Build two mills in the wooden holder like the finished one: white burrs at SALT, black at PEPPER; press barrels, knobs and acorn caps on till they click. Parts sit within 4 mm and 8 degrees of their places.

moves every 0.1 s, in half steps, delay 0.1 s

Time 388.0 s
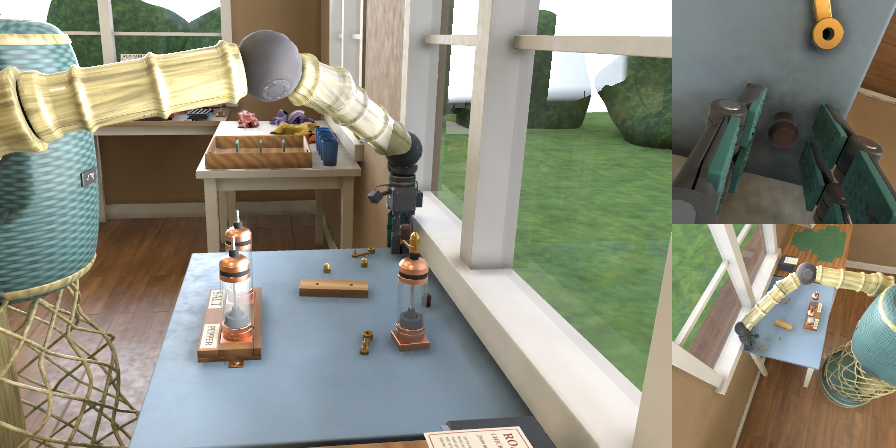C517 R541622603500600501488499599037e472514517

hold
hold
hold
hold
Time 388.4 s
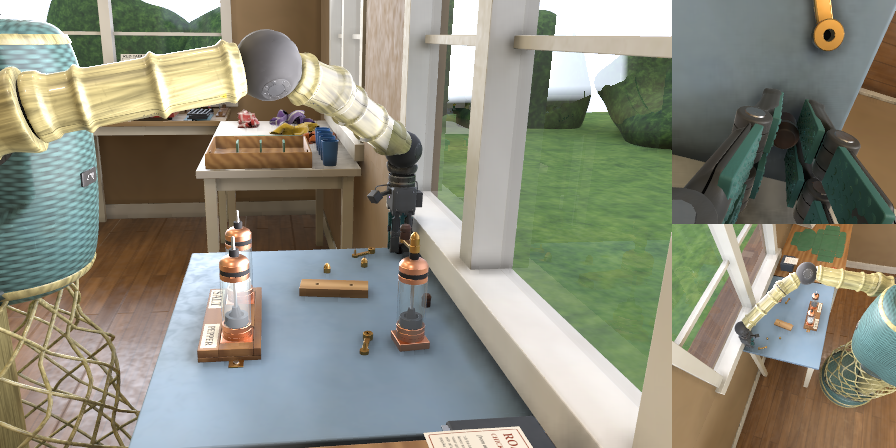C517 R541622603500600501488499599014e472514517

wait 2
R494484499500486500500
R486472498500468500500
R475468492500450500500e503476470
R465476490500436502500e505482460
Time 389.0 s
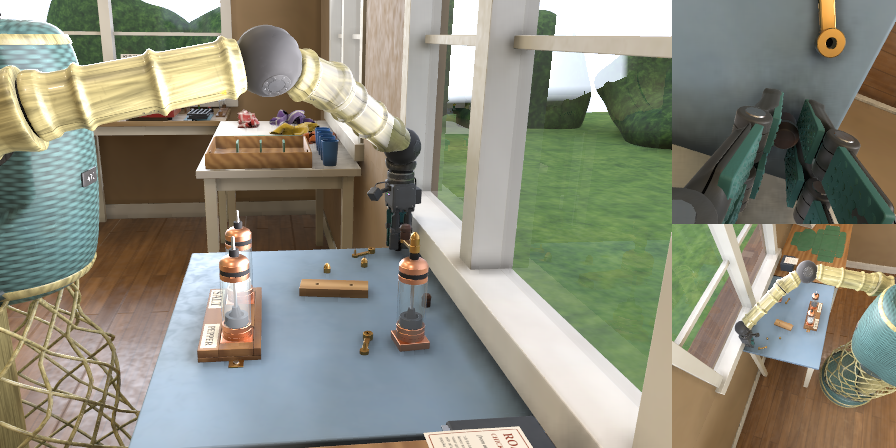C517 R539618603500600501473499596014e473510514

R465480488500428502500e504482462
R467484493500426502500e504488466
R469486493500426500500e506494466
R469486493500426500500e504494464
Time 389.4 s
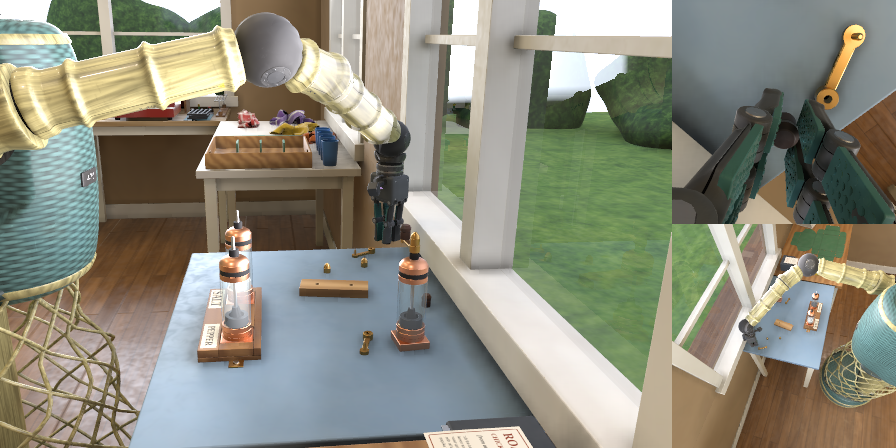C517 R531614601500600501427499569014e474507506

R469486491500426502500
R469486491500428502500
R471486493500426502500e503498470
R469488493500426500500e505502470
